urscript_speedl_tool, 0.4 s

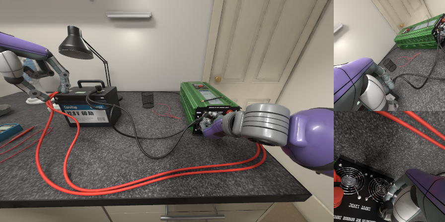R 166 232 374, -3 0 100, -32 95 -1, 14, tips 15 32 124, 24 61 125, 6 61 125, -10 41 59. L -272 86 255, 0 98 20, -42 18 -89, 24, tips 15 -28 124, 24 -66 125, 6 -67 126, -10 -40 66. Base. Head 0 29. Camera 349, 0 48 88, 100 0 0

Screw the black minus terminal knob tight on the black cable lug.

speedl(in_tool([-0.001, -0.001, 0.001, 0.01, 0.01, 1.93]), a=5) # right
rq_move(255) # right
set_thumb([-0.002, -0.015, 0.009]) # right
set_index([0.002, 0.009, 0.004]) # right
set_middle([0.002, 0.009, 0.005]) # right
set_ring([0.000, 0.002, -0.006]) # right
speedl(in_tool([0.000, 0.000, 0.000, 0.00, 0.00, 0.00]), a=5) # left
rq_move(192) # left
set_thumb([0.000, 0.000, 0.000]) # left
set_index([0.000, 0.000, 0.000]) # left
set_middle([0.000, 0.000, 0.000]) # left
set_ring([0.000, 0.000, 0.000]) # left
set_base([0.000, 0.000, 0.000])
set_head([0.00, 0.00])
